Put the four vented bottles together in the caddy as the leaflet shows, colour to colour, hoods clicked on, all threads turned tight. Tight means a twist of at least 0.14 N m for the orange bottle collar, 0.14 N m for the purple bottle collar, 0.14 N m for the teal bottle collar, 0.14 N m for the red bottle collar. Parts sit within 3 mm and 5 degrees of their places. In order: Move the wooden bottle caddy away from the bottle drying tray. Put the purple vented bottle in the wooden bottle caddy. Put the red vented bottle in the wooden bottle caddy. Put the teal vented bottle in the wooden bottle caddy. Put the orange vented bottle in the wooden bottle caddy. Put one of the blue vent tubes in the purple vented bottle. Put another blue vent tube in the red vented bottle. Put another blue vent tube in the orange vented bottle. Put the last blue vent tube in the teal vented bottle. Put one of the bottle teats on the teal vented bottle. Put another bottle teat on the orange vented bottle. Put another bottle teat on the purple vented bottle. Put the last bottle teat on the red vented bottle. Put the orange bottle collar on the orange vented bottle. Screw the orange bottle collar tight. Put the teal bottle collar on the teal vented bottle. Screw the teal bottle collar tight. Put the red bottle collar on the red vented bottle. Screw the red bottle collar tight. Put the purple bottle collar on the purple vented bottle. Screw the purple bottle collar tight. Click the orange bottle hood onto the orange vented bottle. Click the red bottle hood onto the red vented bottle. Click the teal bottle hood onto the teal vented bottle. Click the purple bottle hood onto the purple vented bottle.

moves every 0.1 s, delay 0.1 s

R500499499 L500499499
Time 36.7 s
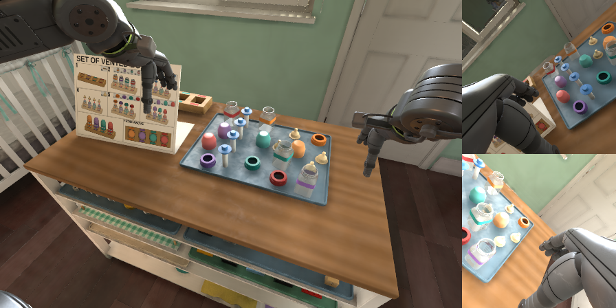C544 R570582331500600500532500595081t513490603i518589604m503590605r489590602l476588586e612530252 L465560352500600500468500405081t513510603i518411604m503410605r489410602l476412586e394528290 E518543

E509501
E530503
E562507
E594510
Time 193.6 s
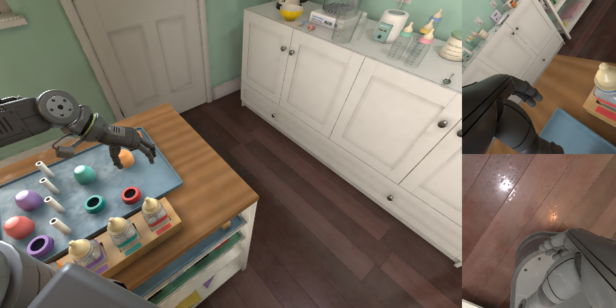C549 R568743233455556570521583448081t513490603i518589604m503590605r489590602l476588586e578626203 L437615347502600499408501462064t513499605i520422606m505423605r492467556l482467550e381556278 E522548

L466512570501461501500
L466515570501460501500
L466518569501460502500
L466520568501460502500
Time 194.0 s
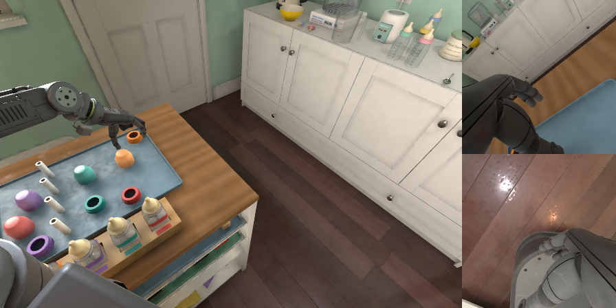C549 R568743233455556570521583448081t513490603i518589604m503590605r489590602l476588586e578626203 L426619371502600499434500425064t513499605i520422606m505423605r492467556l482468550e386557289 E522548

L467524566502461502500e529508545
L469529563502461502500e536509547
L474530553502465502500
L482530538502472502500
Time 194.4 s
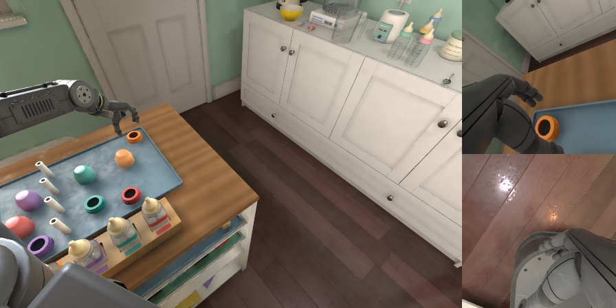C549 R568743233455556570521583448081t513490603i518589604m503590605r489590602l476588586e577626203 L415628393502600499473499404064t513499605i520422606m505423605r492467556l482468550e397560304 E522548

L489524522502481502500
L495515511
L498506504501495501500
hold
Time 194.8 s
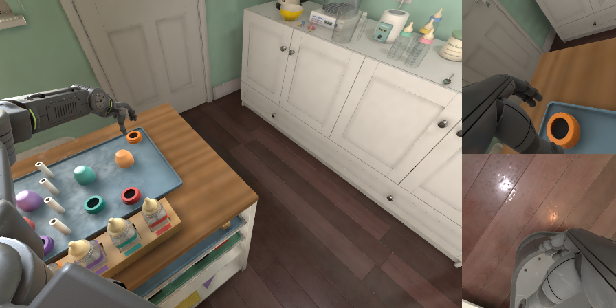C549 R568743233455556570521583448081t513490603i518589604m503590605r489590602l476588586e577626202 L411635401501600500494500400064t513499605i520422606m505423605r492467556l482468550e403563309 E522548

hold
hold
hold
hold
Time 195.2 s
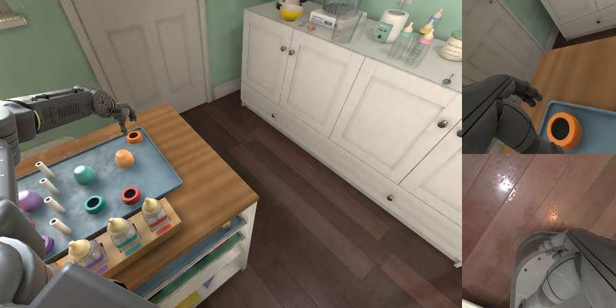C549 R568743233455556570521583448081t513490603i518589604m503590605r489590602l476588586e577626203 L411636401500600500495500400064t513499605i520422606m505423605r492467556l482468550e404563309 E522548

L500509498
L500519498
L500527498500500501500
L500529499
L500526499
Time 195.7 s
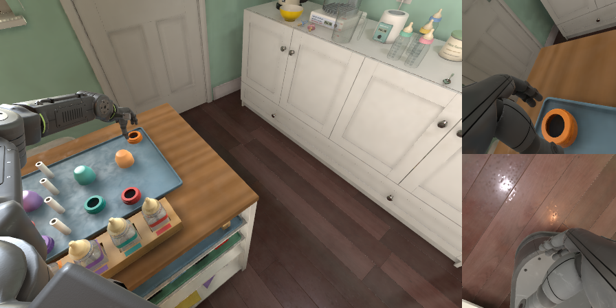C549 R568743233455556570521583448081t513490603i518589604m503590605r489590602l476588586e577626203 L411642401500600500495500400064t513499605i520422606m505423605r492467556l482468550e406567311 E522548

L500521499
L500513499
hold
hold
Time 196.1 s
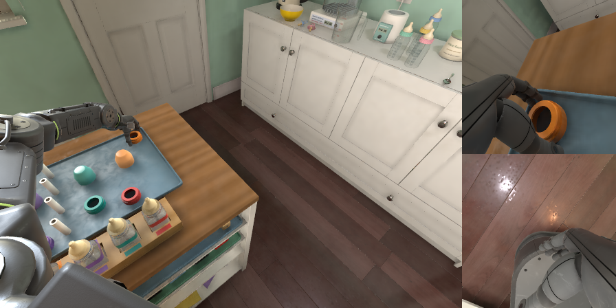C549 R568743233455556570521583448081t513490603i518589604m503590605r489590602l476588586e577626203 L411649401500600500495500400064t513499605i520422606m505423605r492467556l482468550e409571312 E522548

hold
hold
Lt500495500i500504500m500506500
Lt500489500i500509500m500511500
Lt500489500i500510500m500512500
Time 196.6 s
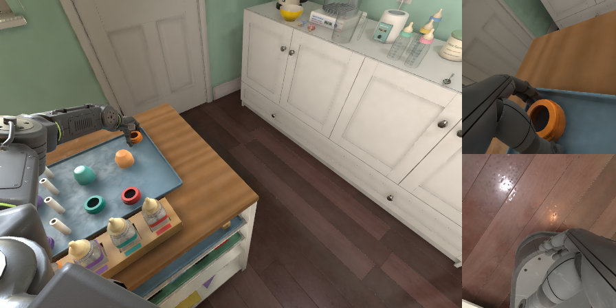C549 R568743233455556570521583448081t513490603i518589604m503590605r489590602l476588586e577626203 L411650401499600500495500400055t513495605i520426606m505428605r492467556l482468550e409571312 E522548

Lt500489500i500510500m500511500
Lt499500500i500500499m500501500
Lt500490499i500501499m500504499r500500499
Lt501480497i499505499m500508497r500500497l501499498
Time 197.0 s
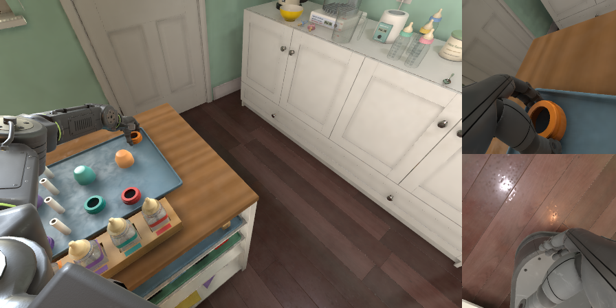C549 R568743233455556570521583448081t513490603i518589604m503590605r489590602l476588586e577626203 L411649401499600500495500400050t513493605i520430605m505431606r492467556l482468550e409571312 E522548

Lt502474496i499510500m500511497
L503492496500502500500t501477496m500512497
L507481490500505500500t501475495i499513499m500515497r500500498l500500498
L516472477500510500500r500500498
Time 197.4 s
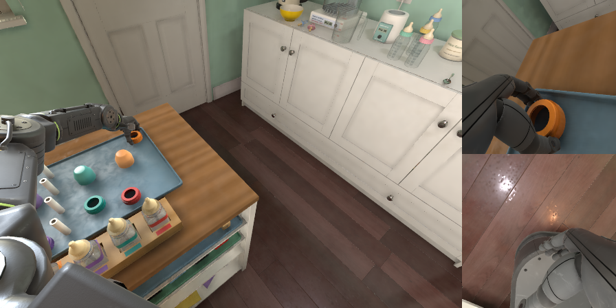C549 R568743233455556570521583448081t513490603i518589604m503590605r489590602l476588586e577626202 L412647400499600500493500400047t513490605i520431606m505431605r492467553l482467547e407569311 E522548

L527470459500516500500r500500498l500500498
L537474445500520500500
L544480436500523499500r500500498l500499498
L546486434500523499500
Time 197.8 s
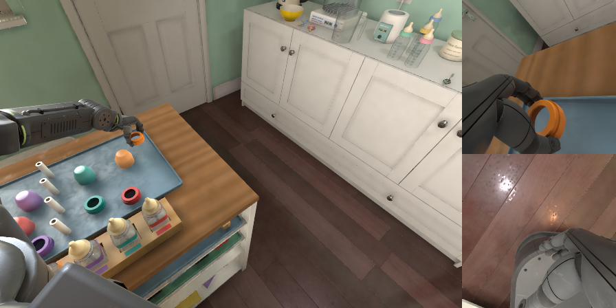C549 R568743233455556570521583448081t513490603i518589604m503590605r489590602l476588586e577626203 L422639385499600501473500404047t513491605i520431606m505431605r492467551l482466545e394561300 E522548

L547492434499523499500
L542498441499521499500r500499498l500499498
L533503452499517499500
L522505467499512499500
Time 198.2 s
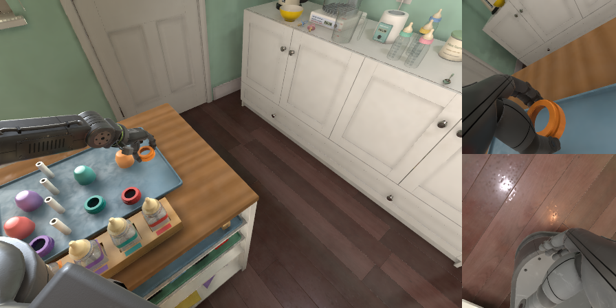C549 R568743233455556570521583448081t513490603i518589604m503590605r489590602l476588586e577626203 L435638366499600501451501413047t513491605i520431606m505431605r492466548l482465543e387559291 E522548

L513504481
Lr500499499
hold
hold
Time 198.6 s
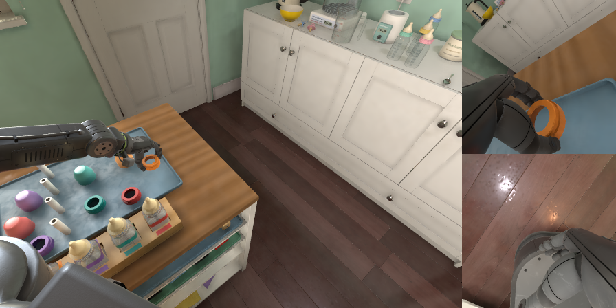C549 R568743233455556570521583448081t513490603i518589604m503590605r489590602l476588586e577626203 L438639361500600501446500416047t513491605i520431606m505431605r492465547l482465543e387559290 E522548

hold
L500499499
R500496499e502496499 L500495499e500495501
R500489499e502489499 L500488499e500488501
R500479499e504480498 L500479499e500481500
